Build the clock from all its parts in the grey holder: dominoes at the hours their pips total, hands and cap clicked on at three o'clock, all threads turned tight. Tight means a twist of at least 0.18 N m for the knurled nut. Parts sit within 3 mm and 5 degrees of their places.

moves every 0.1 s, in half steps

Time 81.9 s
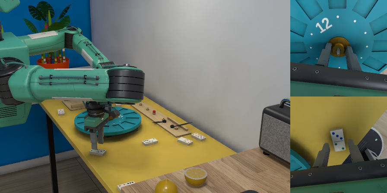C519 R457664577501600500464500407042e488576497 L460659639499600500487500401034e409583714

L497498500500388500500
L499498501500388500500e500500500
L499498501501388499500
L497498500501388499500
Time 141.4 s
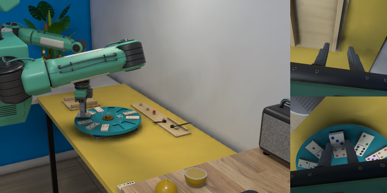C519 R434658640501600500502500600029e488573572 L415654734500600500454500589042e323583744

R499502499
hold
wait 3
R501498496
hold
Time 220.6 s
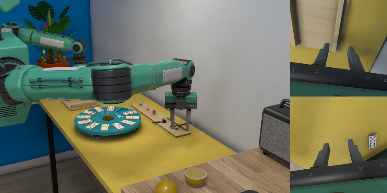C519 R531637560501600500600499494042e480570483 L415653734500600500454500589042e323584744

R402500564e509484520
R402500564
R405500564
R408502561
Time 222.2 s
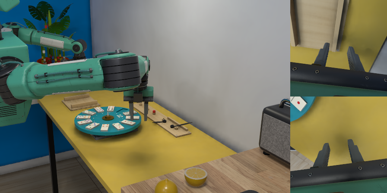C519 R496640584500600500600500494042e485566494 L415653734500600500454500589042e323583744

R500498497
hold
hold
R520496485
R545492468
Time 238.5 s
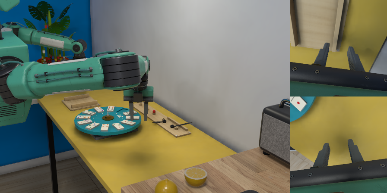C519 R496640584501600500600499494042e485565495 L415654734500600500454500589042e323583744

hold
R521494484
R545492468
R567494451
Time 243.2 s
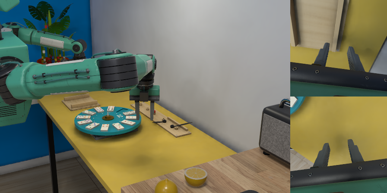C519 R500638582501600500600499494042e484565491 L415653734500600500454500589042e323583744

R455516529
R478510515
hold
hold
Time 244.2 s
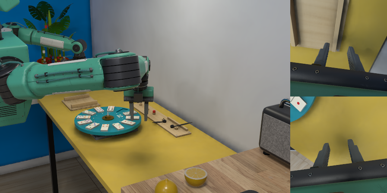C519 R497640584500600500600500493042e485566495 L415653734500600500454500589042e323583744

hold
hold
R518494484
R543490467
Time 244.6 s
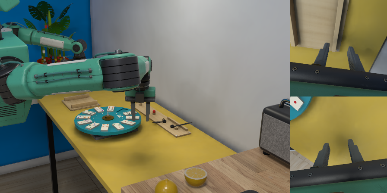C519 R499639582500600500600500493042e485566494 L415654734500600500454500589042e323583744

R567492451e487504471
R582496440e485504469
R592498436
R593498434
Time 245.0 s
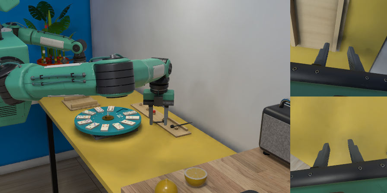C519 R517639570500600500600500493042e482568487 L415653734500600500454500589042e323583744

R591498435
R591498435
R592500436
R591506437e504502507
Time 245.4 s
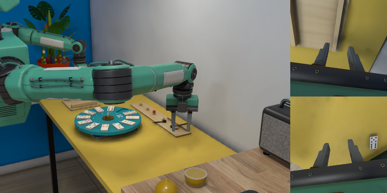C519 R537639556499600500600501493042e480571484 L415653734500600500454500589042e323583744

R586522439
R582538443
R575558448
R568570452
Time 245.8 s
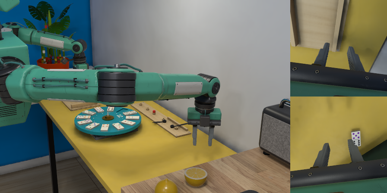C519 R554649544499600500600501493042e483574487 L415653734500600500454500589042e323583744

R561574456
R556570459
R546554469
R532538478
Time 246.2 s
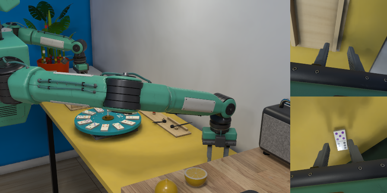C519 R565662536499600500600501493042e487581493 L415653734500600500454500589042e323583744

R515518490
R503506497
hold
R497498500
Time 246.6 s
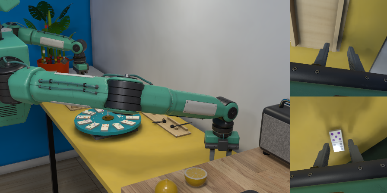C519 R566664535500600500600500493042e487583494 L415653734500600500454500589042e323583744

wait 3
R497496500
hold
hold
R497498500
hold
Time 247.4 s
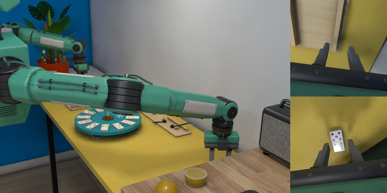C519 R566664535500600500600500493042e487583494 L415653734500600500454500589042e323583744

R489488506
R475468515
R457444528e488468480
R443424539e484458476
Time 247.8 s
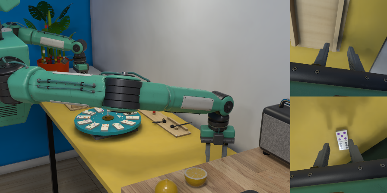C519 R562658539500600500600500493042e486579491 L415653734500600500454500589042e323583744

R436416544
R432418545
R426428548
R418444554
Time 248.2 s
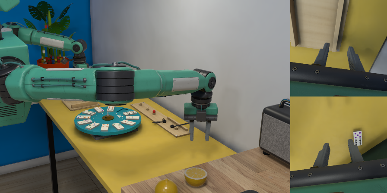C519 R548642549501600500600499493042e481572485 L415653734500600500454500589042e323583744

R411464558
R406482563e499482504
R404494566
R404498566
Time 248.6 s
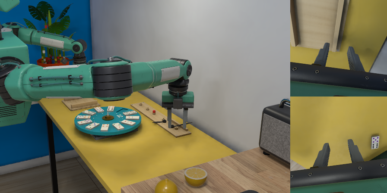C519 R529637562501600500600499493042e480568484 L415653734500600500454500589042e323583744

R404498563
R404498563
R405500564e515482534
R411504561
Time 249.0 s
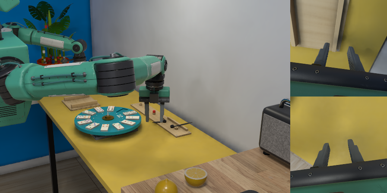C519 R509637576501600500600499493042e482566488 L415653734500600500454500589042e323583744

R423510551
R444516535
R468514519
R486506506
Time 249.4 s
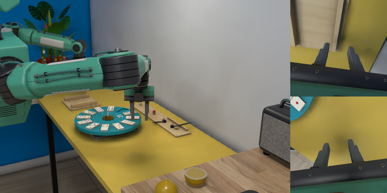C519 R497640584501600500600499493042e485565495 L415654734500600500454500589042e323583744

hold
hold
hold
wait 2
R501500499
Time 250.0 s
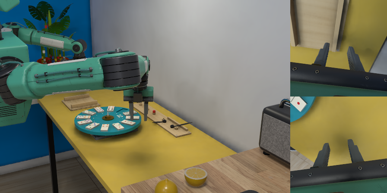C519 R496640584500600500600500493042e485565495 L415653734500600500454500589042e323583744

hold
hold
hold
R519494483
R543492467
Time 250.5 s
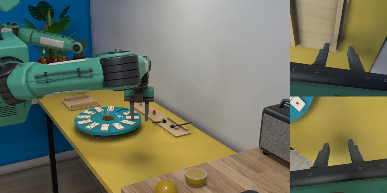C519 R498640583500600500600500493042e485566494 L415654734500600500454500589042e323583744

R567494451e487506471
R582496440e487508471
R592496436e488512472
R593498434e491514478
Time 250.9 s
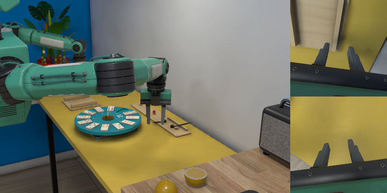C519 R515639572500600500600500493042e482568487 L415653734500600500454500589042e323583744

R591500435e494510486
R591498435
R591500435
R591506435
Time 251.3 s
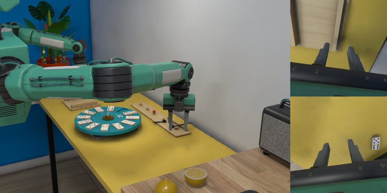C519 R534639558499600500600501493042e480570484 L415653734500600500454500589042e323583744

R586520439
R582538443
R575558448e517522525
R568570452e520526531
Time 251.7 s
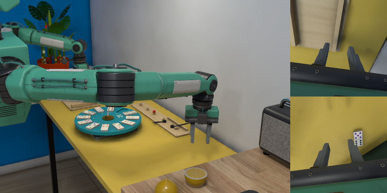C519 R552647545499600500600501493042e483574486 L415653734500600500454500589042e323583744

R563572458e522532535
R557570461e523534539
R545554471
R532540478
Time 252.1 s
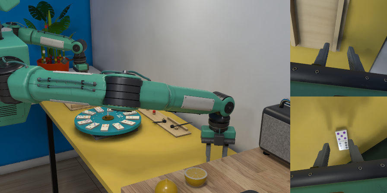C519 R564662536499600500600501493042e487581493 L415653734500600500454500589042e323583744

R515518490
hold
hold
hold
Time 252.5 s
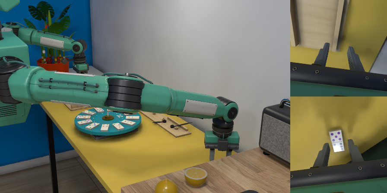C519 R566664535500600500600500493042e487582494 L415653734500600500454500589042e323583744

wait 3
R497498500
hold
hold
R482476510
R464454523
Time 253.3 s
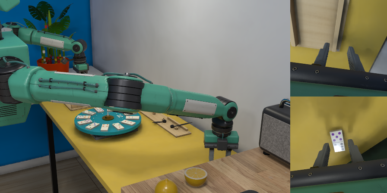C519 R565663536500600500600500493042e487581493 L415653734500600500454500589042e323583744

R447432535
R439420541
R433416544
R430420547
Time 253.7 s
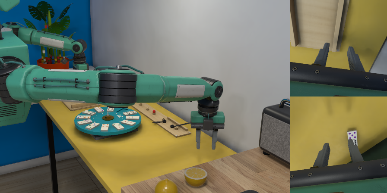C519 R553647545501600500600499493042e483574487 L415653734500600500454500589042e323583744

R422434552e487470488
R415452557e491472495
R406474560
R404488563
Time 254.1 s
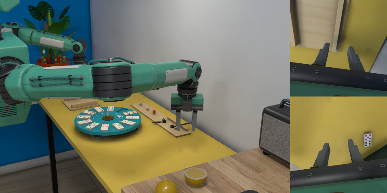C519 R536637557501600500600499493042e480569484 L415653734500600500454500589042e323583744

R404498563
R405500564
R404500566e512488525
R404500566e513480532
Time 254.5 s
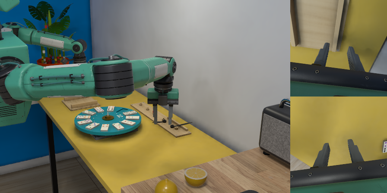C519 R516637571501600500600499493042e481567486 L415653734500600500454500589042e323583744

R408502561
R415506554
R434512542
R455516529
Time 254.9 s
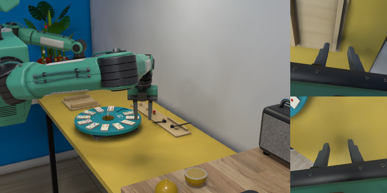C519 R499638582501600500600499493042e484565493 L415653734500600500454500589042e323583744

R476510513
R492502503
hold
hold
hold
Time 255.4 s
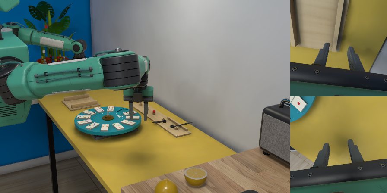C519 R496640585500600500600500493042e485565495 L415653734500600500454500589042e323583744

hold
R500500497
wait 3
R519494483
R543492467
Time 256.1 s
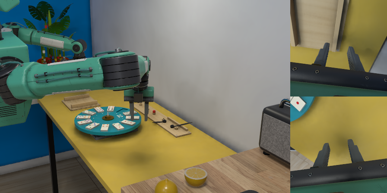C519 R498640583500600500600500493042e485565494 L415654734500600500454500589042e323583744

R570492451e487504471
R585496440
R592498436
R591500435
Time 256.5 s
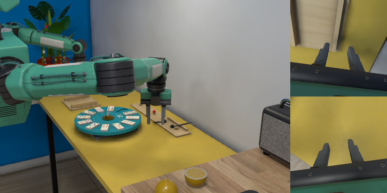C519 R515639572500600500600500493042e482568487 L415653734500600500454500589042e323583744

R591498435
R591498435e496506490
R591500435e501502501
R591504437
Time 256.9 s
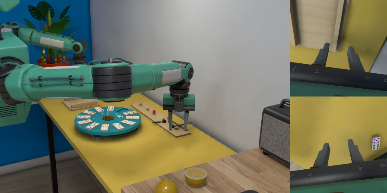C519 R534639558500600500600500493042e480569484 L415653734500600500454500589042e323583744

R586522439
R584538442
R575558448
R567570453
